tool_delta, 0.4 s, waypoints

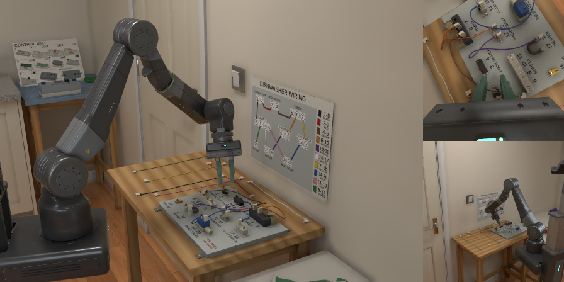R 39 641 1423, 8 91 -41, -100 6 -6, 26. Base. Camera 723, 0 34 94, 100 1 0

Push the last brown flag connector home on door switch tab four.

R424559482486537527500 B500500500
